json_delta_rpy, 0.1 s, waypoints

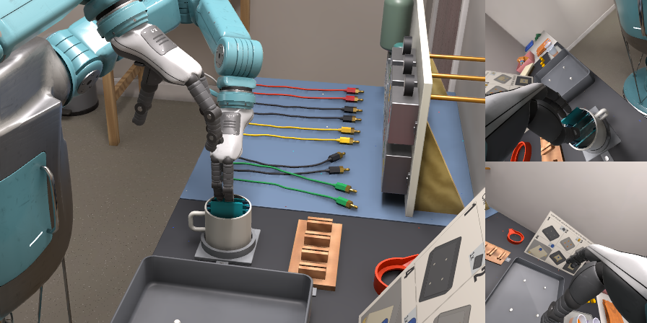R 459 44 363, 0 0 -100, 100 0 0, 96, tips 15 -12 123, 21 106 124, 4 106 125. L 396 272 131, -4 9 -100, -40 91 10, 32, tips 15 -24 125, 21 -71 125, 4 -70 126. Base. Camera 935 -632 788, -42 76 -50, 87 49 0

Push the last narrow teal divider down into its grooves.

{"right": {"position": {"x": 0.1, "y": 0.0, "z": 0.0}}, "left": {"position": {"x": -0.3, "y": 0.3, "z": -18.7}, "rotation": {"roll": -0.3, "pitch": 0.0, "yaw": -0.2}, "thumb": {"thumb_x": 0.1, "thumb_y": 0.7, "thumb_z": -0.9}, "index": {"index_x": 0.0, "index_y": -0.2, "index_z": 0.0}, "middle": {"middle_x": -0.1, "middle_y": -0.1, "middle_z": -0.3}}, "base": {"forward": -0.5, "left": 0.0, "turn_left": 0.0}}
